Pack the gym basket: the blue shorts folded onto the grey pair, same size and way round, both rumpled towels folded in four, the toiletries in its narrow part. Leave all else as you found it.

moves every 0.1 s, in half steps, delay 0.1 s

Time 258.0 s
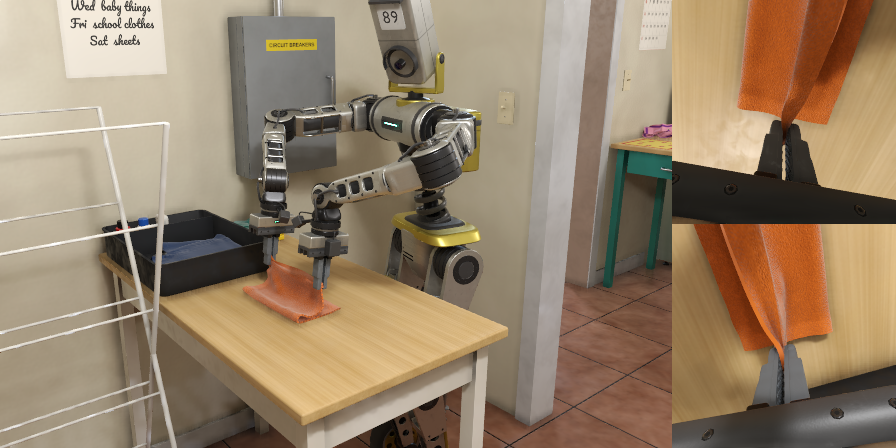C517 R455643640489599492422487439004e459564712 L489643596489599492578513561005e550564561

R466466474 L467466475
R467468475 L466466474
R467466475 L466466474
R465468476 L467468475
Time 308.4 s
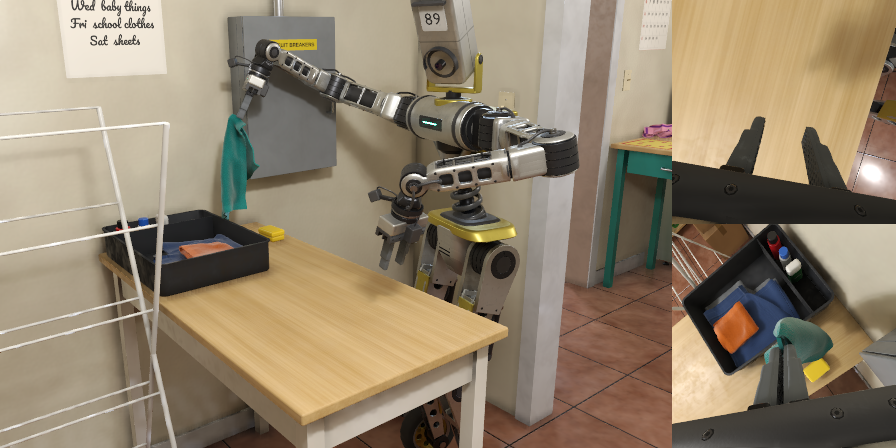C517 R427561735458589482477508597002e499543788 L531628592480595524576499565040e612561570

hold
hold
hold
hold
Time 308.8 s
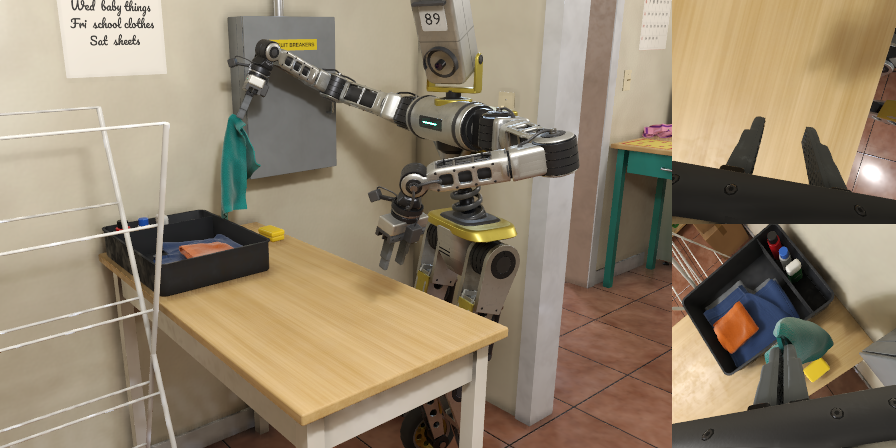C517 R427561735458589482477508597002e499543788 L531628592480595524576499565040e612561570

R515498484506486501500
R531496468512474502500
R538494463514468502500
R538494463514468502500
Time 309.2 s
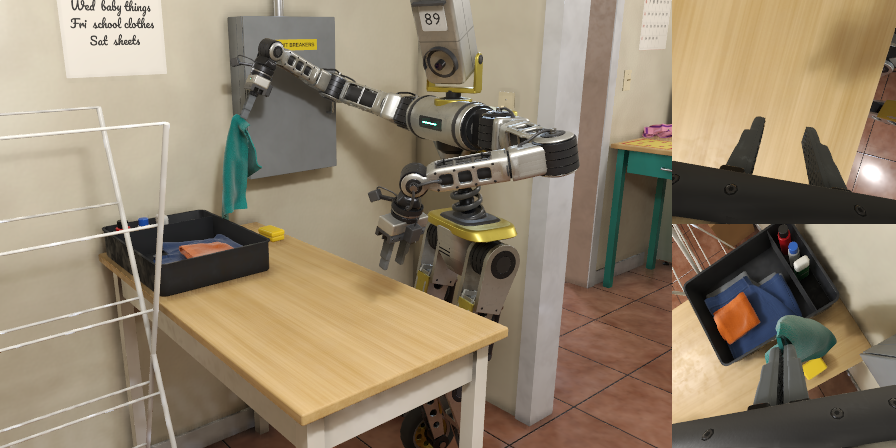C517 R430561732459590482467504594002e498543788 L531628592480595524576499565040e612561570

R536494463514468502500
R538494463512468502500
R538494463512468502500
R538494465514468502500
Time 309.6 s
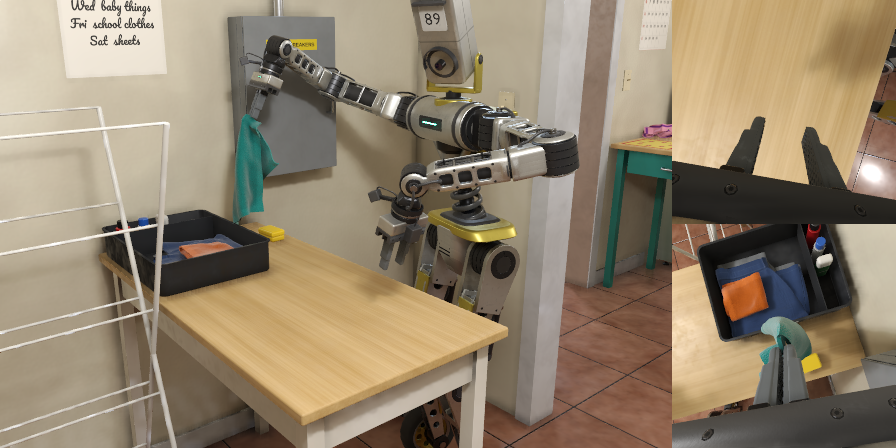C517 R439559723462591482443493582002e498542786 L531629592480595524576499565040e612561570

R536494465514468502500
R536494463512468502500e496484485
R538494463512468500500
R538494463512468500500
